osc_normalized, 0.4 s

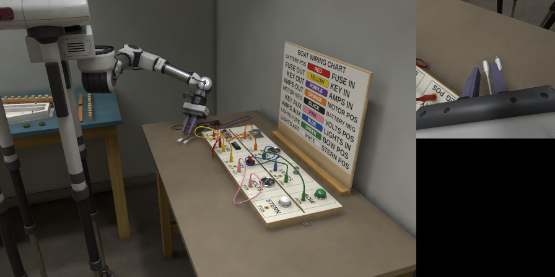R 577 57 50, -51 -44 -73, -65 76 0, 23. Base. Camera 234 -1336 700, 27 86 -43, 95 -30 -1

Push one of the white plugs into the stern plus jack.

[-0.056, -0.063, -0.139, 0.000, 0.000, 0.000, 0.59, 0.000, 0.000, 0.000]
